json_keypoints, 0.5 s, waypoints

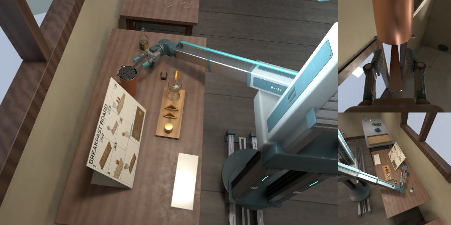R 296 804 982, -83 49 26, -50 -86 -1, 44. Base. Camera -611 608 2046, 51 1 -86, 10 -99 4
{"arm": {"points": [395.9, 746.1, 950.8, 312.1, 832.1, 982.5, 279.6, 776.5, 982.0]}, "base": [0.0, 0.0, 0.000]}

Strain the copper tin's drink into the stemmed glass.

{"arm": {"points": [453.2, 692.3, 950.6, 379.2, 798.1, 971.9, 328.6, 708.2, 987.1]}, "base": [-1.0, -0.2, 0.000]}
